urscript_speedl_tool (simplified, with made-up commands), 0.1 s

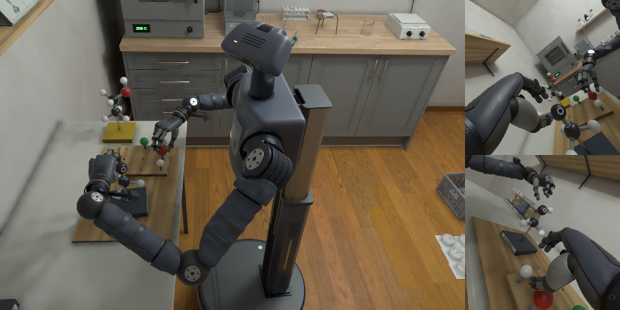R -239 918 1088, -30 81 -51, -49 -58 -65, 59, tips 15 10 124, 24 84 126, 7 84 125, -10 40 66, -22 40 59. L -338 789 836, -4 70 71, 6 71 -70, 29, tips 15 -25 125, 24 -69 125, 6 -69 125, -10 -40 66, -21 -39 59. Base. Camera 1038, 2 65 76, 100 -4 0

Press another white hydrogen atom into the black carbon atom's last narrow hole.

right: speedl(in_tool([0.003, -0.032, 0.082, 0.01, -0.08, 0.00]), a=5)
right: rq_move(99)
right: set_thumb([0.000, 0.000, 0.000])
right: set_index([0.000, 0.000, 0.000])
right: set_middle([0.000, 0.000, 0.000])
right: set_ring([0.000, 0.000, 0.000])
right: set_little([0.000, 0.000, 0.000])
left: speedl(in_tool([0.000, 0.000, 0.000, 0.00, 0.00, 0.00]), a=5)
left: rq_move(178)
left: set_thumb([0.000, 0.000, 0.000])
left: set_index([0.000, 0.000, 0.000])
left: set_middle([0.000, 0.000, 0.000])
left: set_ring([0.000, 0.000, 0.000])
left: set_little([0.000, 0.000, 0.000])
set_base([0.000, 0.000, 0.00])
